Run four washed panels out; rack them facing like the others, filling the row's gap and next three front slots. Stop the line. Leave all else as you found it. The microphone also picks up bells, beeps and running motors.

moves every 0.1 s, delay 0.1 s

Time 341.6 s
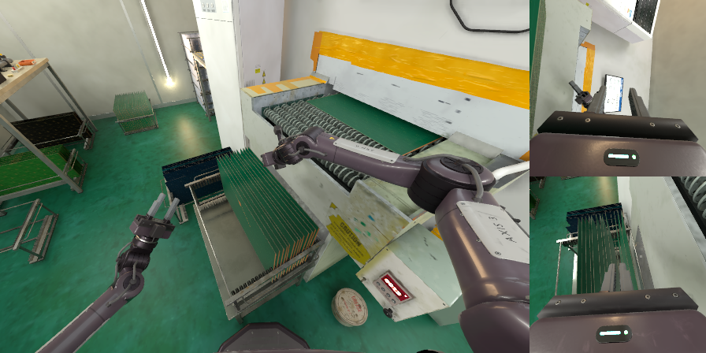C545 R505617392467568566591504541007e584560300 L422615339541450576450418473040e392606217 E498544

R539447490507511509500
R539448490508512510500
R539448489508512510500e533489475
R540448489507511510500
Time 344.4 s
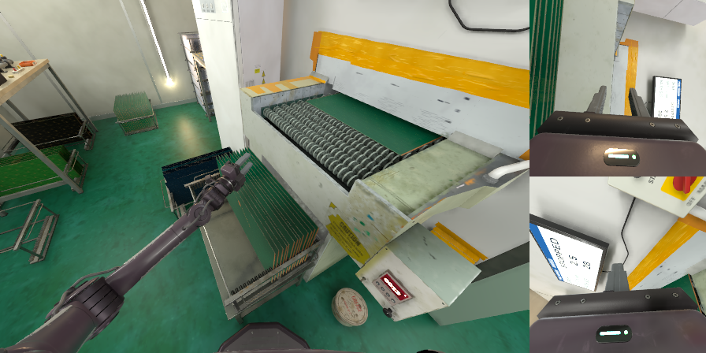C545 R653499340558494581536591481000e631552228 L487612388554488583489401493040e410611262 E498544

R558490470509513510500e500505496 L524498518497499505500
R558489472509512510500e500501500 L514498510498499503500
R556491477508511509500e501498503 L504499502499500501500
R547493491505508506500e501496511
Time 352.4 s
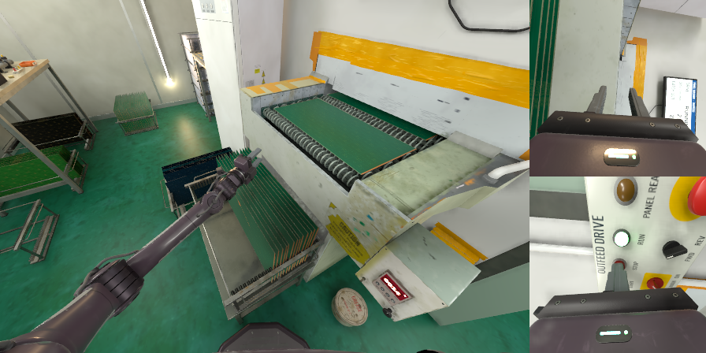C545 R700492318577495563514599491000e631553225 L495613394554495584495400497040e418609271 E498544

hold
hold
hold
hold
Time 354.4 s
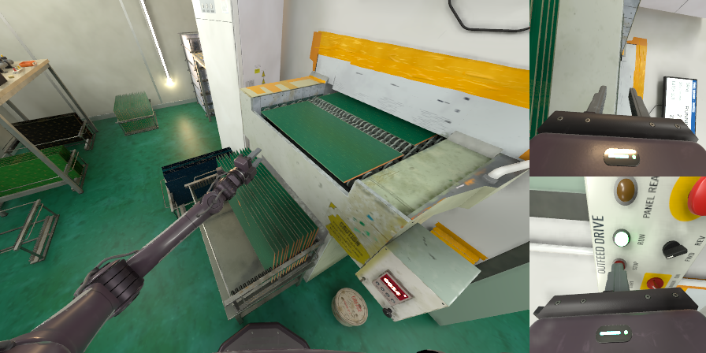C545 R700492318577495563514599491000e631553225 L495613394554495584495400497040e418609271 E498544

hold
hold
hold
hold
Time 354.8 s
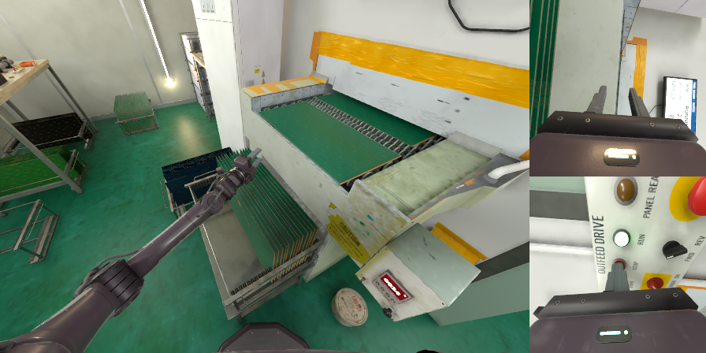C545 R700492318577495563514599491000e631553225 L495613394554495584495400497040e418609271 E498544

hold
hold
hold
hold
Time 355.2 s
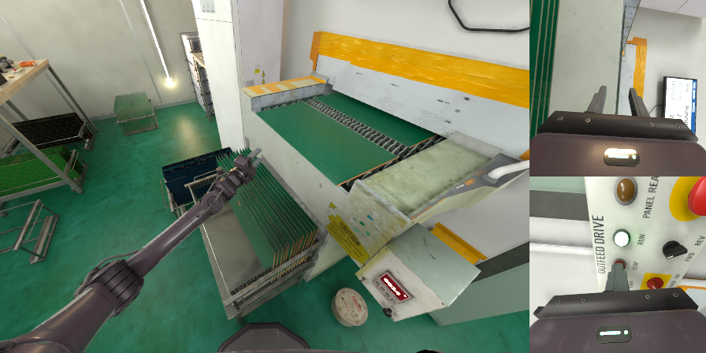C545 R700492318577495563514599491000e631553225 L495613394554495584495400497040e418609271 E498544

hold
hold
hold
hold
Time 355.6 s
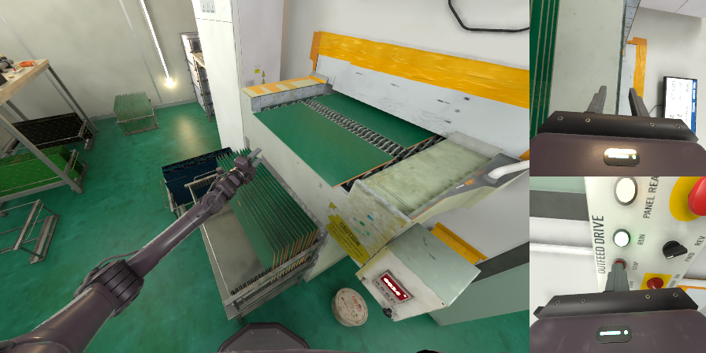C545 R700492318577495563514599491000e631553225 L495613394554495584495400497040e418609271 E498544

hold
hold
hold
hold
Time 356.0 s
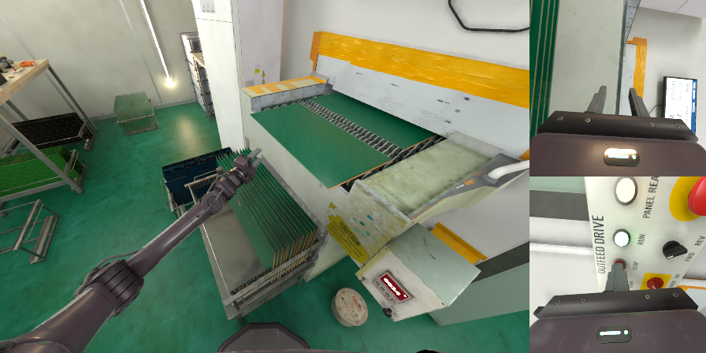C545 R700492318577495563514599491000e631553225 L495613394554495584495400497040e418609271 E498544

hold
hold
hold
hold
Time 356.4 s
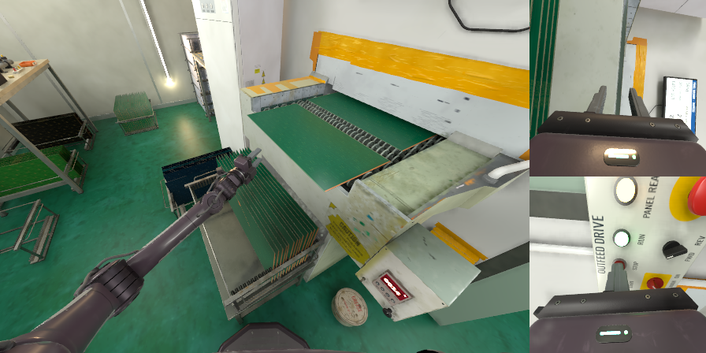C545 R700492318577495563514599491000e631553225 L495613394554495584495400497040e418609271 E498544

hold
hold
R500498501
R502498504500499500500
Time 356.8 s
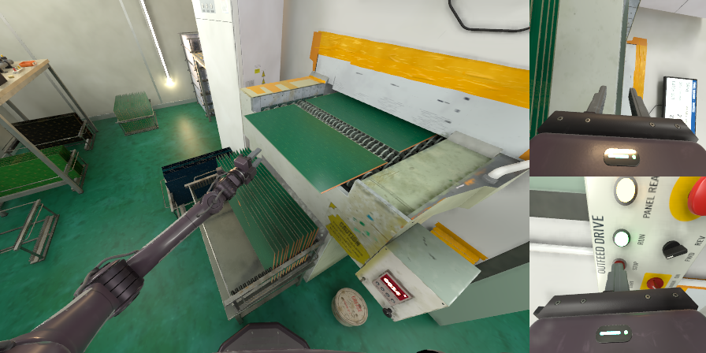C545 R700492318577495563514599491000e631553225 L495613394554495584495400497040e418609271 E498544

R503499505
R503499503
R503499501
R502498501
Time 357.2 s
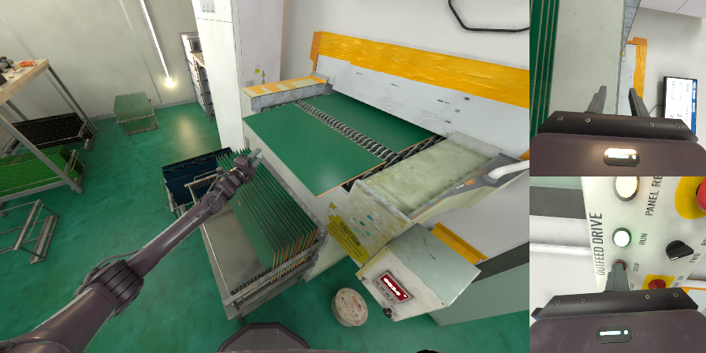C545 R702492320577495564514599491000e631553226 L495613394554495584495400497040e418609271 E498544

R502498501
R501498500501500500500
R496498497
R492499493
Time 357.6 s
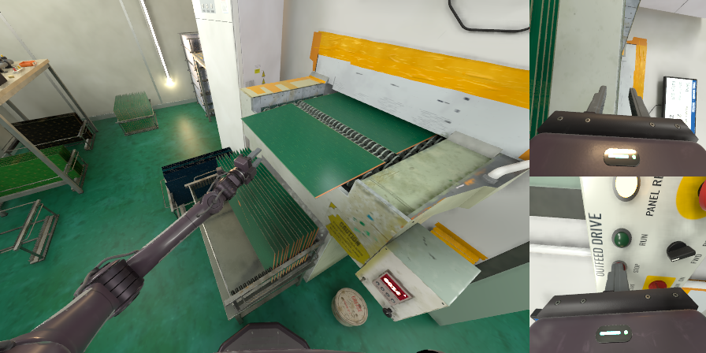C545 R703492320577495564513599492000e631552227 L495613394554495584495400497040e418609271 E498544

R493499493
hold
hold
hold
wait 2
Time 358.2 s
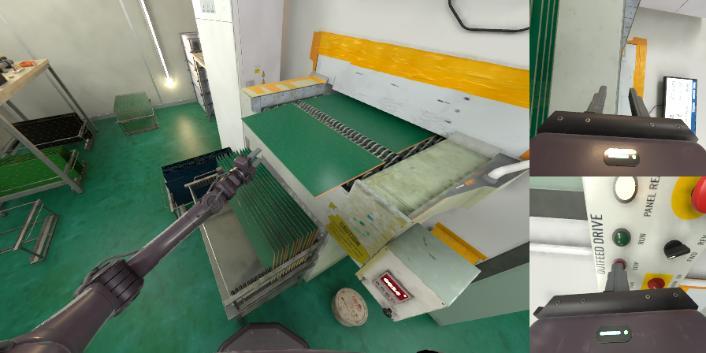C545 R701492319577495564513599492000e631553225 L495613394554495584495400497040e418609271 E498544

R497498499
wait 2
R499499499
hold
L502498500
L513496507
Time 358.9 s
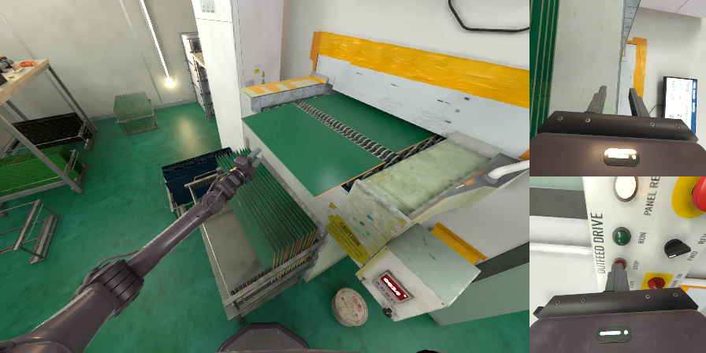C545 R701492319577495564513599492000e631553225 L495613394554495584495400497040e418609271 E498544

L524493516500501500500
L528493522
L524495525500500500460
L518496523
